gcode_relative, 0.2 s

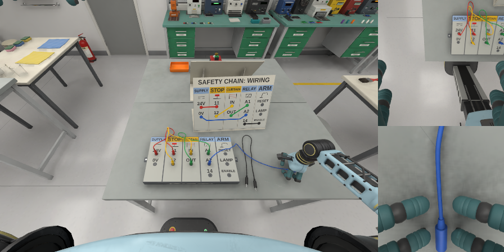R 371 -471 847, 0 0 -100, 97 -23 0, 19, tips 19 -17 108, 19 18 108, -19 18 108, -19 -18 108. L 469 270 1469, 0 0 -100, 0 -100 0, 112, tips 19 66 131, 19 -66 131, -19 -66 131, -19 66 131. Base. Head 0 53. Camera 128 -1 1525, 60 0 -80, 0 -100 0

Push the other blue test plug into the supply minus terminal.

T1 G91 G1 X0.4 Y0.1 Z-1.3 A0.0 B0.0 C0.0 S20.1
T1 M100 (thumb) 0.0 -3.5 2.2
T1 M100 (index) 0.0 4.2 3.3
T1 M100 (middle) 0.0 4.1 3.3
T1 M100 (ring) 0.0 -4.2 3.3
